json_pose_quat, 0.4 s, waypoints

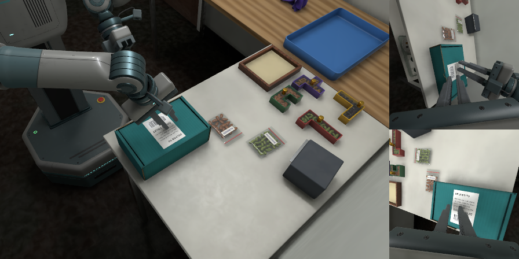R 713 160 106, 1 37 -93, -3 -93 -37, 24. L 604 146 150, 77 -2 -64, 64 -2 77, 13. Base. Camera 1105 -107 747, -41 39 -82, 63 78 6
{"right": {"position": [0.713, 0.160, 0.106], "rotation": [0.190, -0.982, 0.014, -0.002], "gripper": 0.024}, "left": {"position": [0.604, 0.146, 0.150], "rotation": [0.304, 0.650, 0.630, 0.295], "gripper": 0.013}, "base": [0.000, 0.000, 0.000]}

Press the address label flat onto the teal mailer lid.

{"right": {"position": [0.681, 0.161, 0.093]}, "left": {"position": [0.600, 0.146, 0.153], "rotation": [0.302, 0.651, 0.631, 0.295]}}
